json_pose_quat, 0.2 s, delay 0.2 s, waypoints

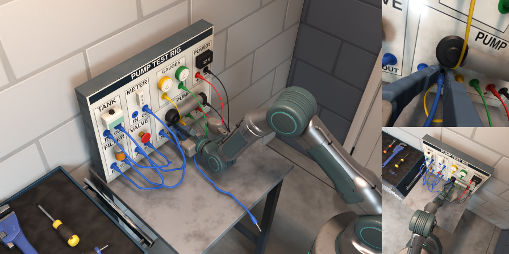R 771 129 963, 99 -1 -11, 0 -100 5, 13. Base. Camera -77 804 2057, 53 -47 -71, -67 -75 0
{"arm": {"position": [0.771, 0.129, 0.963], "rotation": [0.019, 0.746, 0.017, 0.665], "gripper": 0.013}, "base": [0.000, 0.000, 0.000]}

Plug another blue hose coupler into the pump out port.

{"arm": {"position": [0.797, 0.129, 0.968], "rotation": [0.025, 0.735, 0.013, 0.678], "gripper": 0.001}}
